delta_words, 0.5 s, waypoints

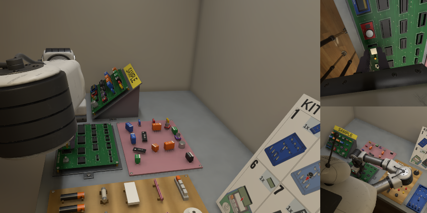R -221 405 614, 0 100 1, 97 0 26, 20. Camera 1293, 3 41 91, 100 -7 0

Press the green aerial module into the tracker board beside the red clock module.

R down 15 tipaway 0 close 20
